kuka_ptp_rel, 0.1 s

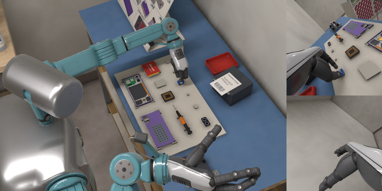R joints 4 103 62 124 47 -84 154, 439 -426 600, 98 14 15, 15 -99 -4, 96, tips 15 -12 123, 21 106 124, 4 106 125. L joints 81 24 -44 38 87 -91 -79, 625 239 51, -1 -1 -100, -7 100 -1, 4, tips 15 -32 124, 16 -58 125, 6 -43 73. Torso joints 261. Base. Camera 171 -765 1305, 17 61 -78, 92 -38 -9

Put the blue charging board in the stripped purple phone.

L: PTP_REL {A1 2.54, A2 -2.68, A3 -0.53, A4 -7.45, A5 -0.45, A6 -0.57, A7 -5.07}
L: GRIP(4.1)
